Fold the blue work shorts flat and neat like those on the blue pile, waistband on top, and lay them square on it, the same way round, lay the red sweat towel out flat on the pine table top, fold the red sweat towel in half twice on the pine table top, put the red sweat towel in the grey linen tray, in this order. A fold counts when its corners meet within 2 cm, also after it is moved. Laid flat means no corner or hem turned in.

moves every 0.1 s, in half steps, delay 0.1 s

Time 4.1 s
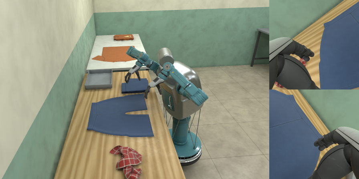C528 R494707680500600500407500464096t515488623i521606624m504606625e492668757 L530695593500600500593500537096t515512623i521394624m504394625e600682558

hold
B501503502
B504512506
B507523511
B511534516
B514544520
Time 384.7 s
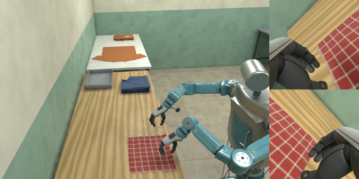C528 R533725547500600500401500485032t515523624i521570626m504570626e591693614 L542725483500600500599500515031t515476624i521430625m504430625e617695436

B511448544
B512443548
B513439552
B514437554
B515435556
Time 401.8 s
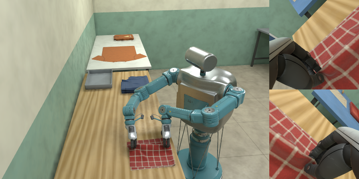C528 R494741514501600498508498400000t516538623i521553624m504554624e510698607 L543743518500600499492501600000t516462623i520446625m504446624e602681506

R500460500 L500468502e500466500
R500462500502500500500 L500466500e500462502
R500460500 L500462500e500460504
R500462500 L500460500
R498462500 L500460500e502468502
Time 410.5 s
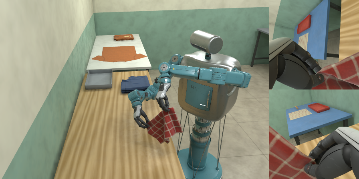C528 R518709522567557452442500419000t516538623i521553624m504554624e534708623 L542668506538588472558500582000t516462623i520446625m504447624e608627520

R530504484486514484500e526532512 L498484492492516492500
R530504484486514484500e516524518 L498484492492514492500
R528504484488514484500e514518518 L498484494494514492500
R526500482488514486500e514512514 L498484494494514494500
R526500482488512488500e512512512 L500488494494512494500
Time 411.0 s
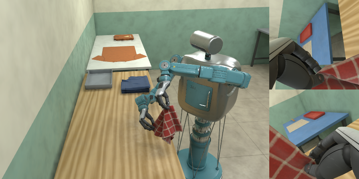C528 R526709517566540437431500428000t516538623i521553624m504554624e540715627 L541663503540583461569501573000t516462623i520446625m504447624e609625520

R524500482488510490500e510510508 L500488494496510494500
R520500482490510490500e512510504 L498490494496510496500
R518498484490510490500e514508500 L500490496496510496500
R516498484492508492500e514508498 L500490496496508496500
R512498488492506494500e510506498 L500492496496506498500
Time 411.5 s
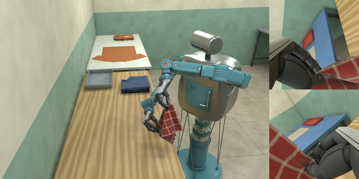C528 R532708512563528428425500434000t516538623i521553624m504554624e543717628 L541660502540580455575500566000t516462623i520446625m504447624e610623519

R506500494496504496500e506504500
R502500498 L500498500
hold
hold
hold
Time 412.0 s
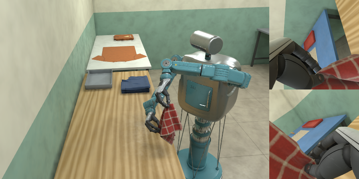C528 R532708511563525426424500435000t516538623i521553624m504554624e544718628 L541660501540579453576500565000t516462623i520446625m504447624e611623519

hold
hold
hold
hold
hold
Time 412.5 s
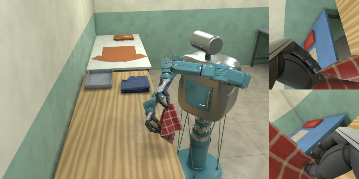C528 R532708511563525426424500435000t516538623i521553624m504554624e544718628 L541660501540579453576500565000t516462623i520446625m504447624e611623519

hold
hold
hold
hold
hold
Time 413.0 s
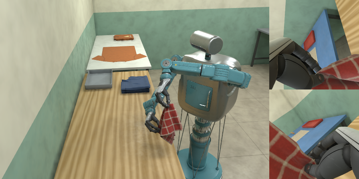C528 R532708511563525426424500435000t516538623i521553624m504554624e544717628 L541660501540579453576500565000t516462623i520446625m504447624e611623519

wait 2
Rt501507498i500495499m500499500
Rt500499500i500503500m500506501
Rt500490501i500512501m500512501
Rt500487502i500515501m500514501
Rt500488502i500513501
Ri500506500
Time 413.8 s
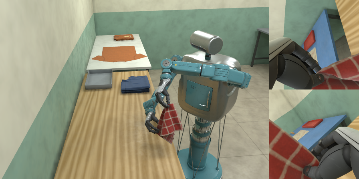C528 R532708511563525426424500435023t516529624i521565625m504567625e544718628 L541660501540579453576500565000t516462623i520446625m504447624e611623519

Rt500498500m500501500
hold
hold
hold
hold
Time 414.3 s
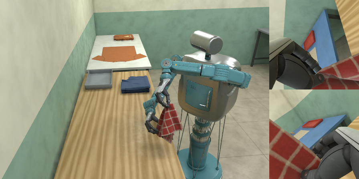C528 R532708511563525426424500435029t516525624i521569625m504569625e544718628 L541660501540579453576500565000t516462623i520446625m504447624e611623519

hold
hold
hold
hold
hold
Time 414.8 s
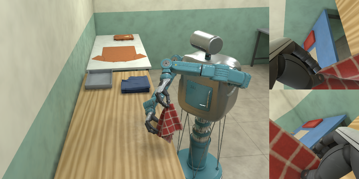C528 R532708511563525426424500435029t516525624i521569625m504569625e544718628 L541660501540579453576500565000t516462623i520446625m504447624e611623519

hold
hold
hold
hold
hold
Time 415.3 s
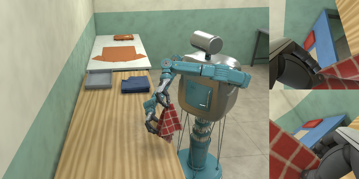C528 R532708511563525426424500435029t516525624i521569625m504569625e544718628 L541660501540579453576500565000t516462623i520446625m504447624e611623519

hold
hold
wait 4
Rt500496500i500503500m500504500
Rt500490500i500509500m500509500
Rt500490500i500510500m500510500
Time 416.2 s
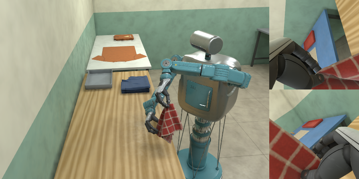C528 R532708511563525426424500435033t515523624i521571625m504571625e544718628 L541660501540579453576500565000t516462623i520446625m504447624e611623519

Ri500507500
hold
hold
R500500500500498500500
R498500498502492500500
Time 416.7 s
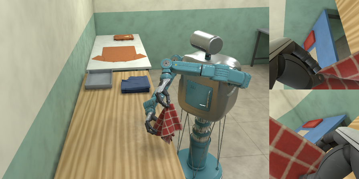C528 R532708511563525426424500435050t515515624i521579625m504580625e543717628 L541660501540579453576500565000t516462623i520446625m504447624e611623519

R496502496504484498500
R496502494504476494500
R496500494504470494500
R494500496506470494500
R494500496506470494500
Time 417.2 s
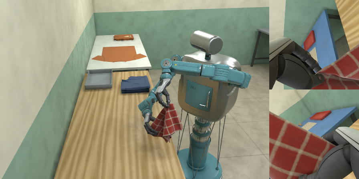C528 R532708510577525441438505422050t515515624i521579625m504580625e535710623 L541660501540579453576500565000t516462623i520446625m504447624e611623519

R494500494504472494500
R496498494504474494500
R496500496504480496500
R498500496502486498500
R500500498502492500500
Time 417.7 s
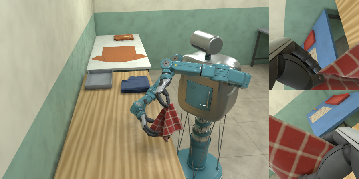C528 R531708510589523461458511410050t515515624i521579625m504580625e532702613 L541660501540579453576500565000t516462623i520446625m504447624e611623519

hold
hold
hold
hold
hold
hold
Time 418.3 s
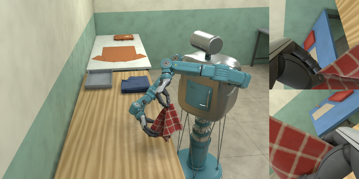C528 R531708510590523464460511409050t515515624i521579625m504580625e532701612 L541660501540579453576500565000t516462623i520446625m504447624e611623519

hold
hold
R500500502 L500500500500504500500
R500498504500502502500 L500500500500508500500
R498498506502502504500 L502500500500514500500e514488490
R498498506502502504500 L502500502500518500500
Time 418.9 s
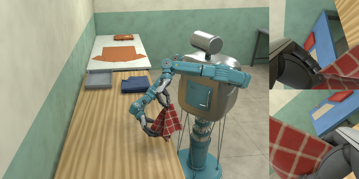C528 R531707510590524463459511409050t515515624i521579625m504580625e532702614 L541660501538579452579500562000t516462623i520446625m504447624e612622518

R498498508504504504500 L502498502500520500500
R500496510504504506500 L502498502500522500500
R500496512504504506500 L502500500500522500500
R500496512504504506500 L502500500500524500500
R502496512504504506500 L502500502500524500500
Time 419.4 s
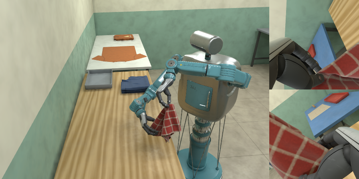C528 R531707513587530461456512411050t515515624i521579625m504580625e530703618 L541660501527579445589500545000t516462623i520446625m504447624e619621512

R502496512504504506500 L502500502500526500500
R504496514506504506500 L502500500500526500500
R504496514506504506500 L504500500500524500500
R504496512506502504500 L504500500500524500500
R504496512506502504500 L502500500502522500500
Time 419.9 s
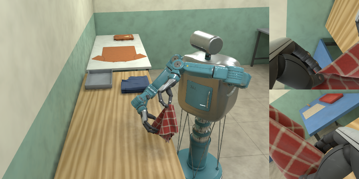C528 R532706516583537459452514414050t515515624i521579625m504580625e528704623 L541660501513578439597501522000t516462623i520446625m504447624e626622506

R504496512504504504500 L502500500502520500500
R504498510504504502500 L502500500500518500500
R504498508504502502500 L502500500500514500500
R504498506504500502500 L500500500500510500500
L500500500500506500500
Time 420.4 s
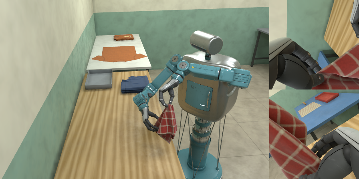C528 R532705519581541459449516415050t515515624i521579625m504580625e527704626 L541660501503579438600500506000t516462623i520446625m504447624e630623502

hold
hold
hold
hold
hold
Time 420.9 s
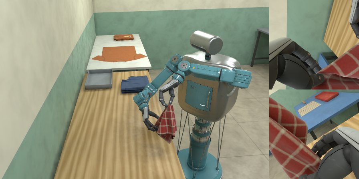C528 R533705519581541459449516416050t515515624i521579625m504580625e527704626 L541660501502579438600501504000t516462623i520446625m504447624e631623502

hold
hold
hold
hold
hold
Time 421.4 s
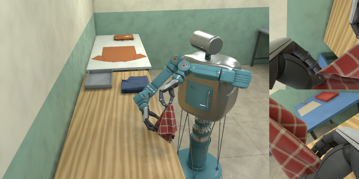C528 R533705519581541459449516415050t515515624i521579625m504580625e527704626 L541660501502579438600501504000t516462623i520446625m504447624e631623502

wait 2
R498502496t500505500i500496500m500496500
R498502494t500506500i500495500m500495500
R498500494i500495500m500495500
Rt500504500i500495500m500495500
R500500500t500504500i500495500m500495500
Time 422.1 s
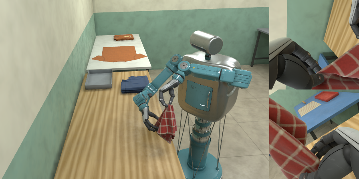C528 R532706518581541459449516415040t516520625i521574625m504575625e527703625 L541660501502579438600501504000t516462623i520446625m504447624e631623502

Rt499504500i500495500m500495500
Rt499504500i500495500m500495500
Rt500504500i500495500m500495500
Rt500505500i500495500m500495500
Rt500505500i500495500m500495500
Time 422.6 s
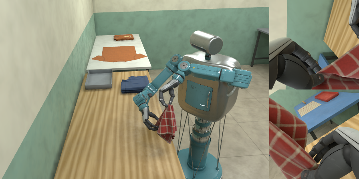C528 R532706518581541459449516415026t515526625i521566625m504567625e527703625 L541660501502579438600501504000t516462623i520446625m504447624e631623502

Rt500505500i500495500m500495500
Rt500505500i500495500m500495500
Rt500505500i500495500m500495500
Rt500505500i500495500m500495500
Rt500505500i500495500m500495500
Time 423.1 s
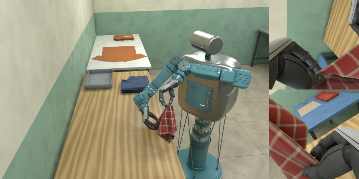C528 R532706518581541459449516416011t515533625i521559625m504559625e527703625 L541660501502579438600501504000t516462623i520446625m504447624e631623502

Rt500505500i500495500m500495500
Rt500505500i500494500m500494500
Rt500506500i500494500m500494500
Rt500508499i500492498m500493499
Rt500506498i500494498m500497498
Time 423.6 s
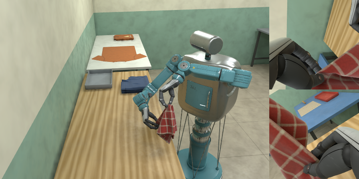C528 R532706518581541459449516416002t515537626i521554627m504553627e527703625 L541660501502579438600501504000t516462623i520446625m504447624e631623502

Rt501512496i499492497m501495497
Rt501519494i499490496m501494497
Rt502522493i499488496m501493497
hold
Rm500492496
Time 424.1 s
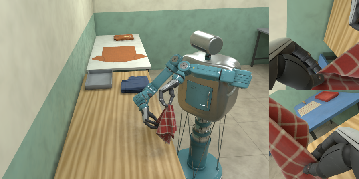C528 R532706518581541459449516415000t515537626i523551626m505552627e527703625 L541660501502579438600501504000t516462623i520446625m504447624e631623502

hold
hold
hold
hold
hold
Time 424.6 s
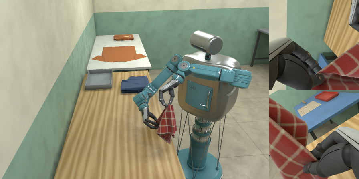C528 R532706518581541459449516415000t516537626i524551626m504552626e527703625 L541660501502579438600501504000t516462623i520446625m504447624e631623502

hold
hold
hold
hold
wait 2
R496500500502502504500 L500504496502498500500
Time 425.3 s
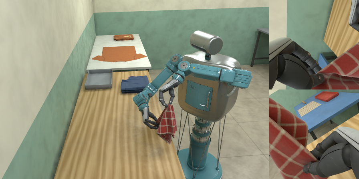C528 R532706518581541459449516415000t516537626i524551626m504552626e527703625 L541660501502579438600501504000t516462623i520446625m504447624e631623502

R490502502504502508500 L498508494504496502500
R488502502504502510500 L498510492506494504500
R488502502504504512500 L498510490506492506500
R486502502506504514500 L500512488506492506500
R484502502508502516500 L500514488508492506500e502504496
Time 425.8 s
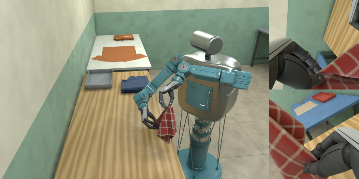C528 R529706518576550458446514417000t516537626i524551626m504552626e525701626 L541662499503581442599504509000t516462623i520446625m504447624e631626501

R482502502508504518500 L498516488508490506500
R480500502506504518500 L498518486508490508500
R480502504508504518500 L498520484510490508500
R480500502508504520500 L500520482510488508500
R478498502508504522500 L500522484510488508500
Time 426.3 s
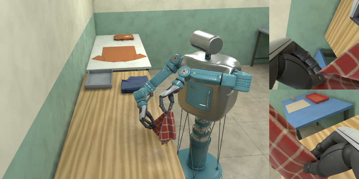C528 R524707519565565460441511420000t516537626i524551626m504552626e522697625 L540667496502586449598509519000t516462623i520446625m504447624e632629499

R476498502508504522500 L498526484510488510500
R476498502510506522500 L498528482510486510500
R478498502510506522500 L498528482512486510500
R476496502510506524500 L498530484512486510500
R476496500510506524500 L498530484510486510500
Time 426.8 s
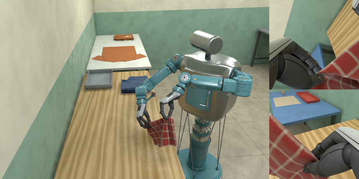C528 R517708520548580464435504424000t516537626i524551626m504552626e519693624 L540675492500591458593515533000t516462623i520446625m504447624e633634496

R478494500510504524500 L498532484510486510500
R478494500510504524500 L498532484512488510500
R478494498510506522500e490478490 L496532486512488510500e502516496
R480494496510506522500 L496532486512486508500
R480494496510504522500 L494532488510486508500
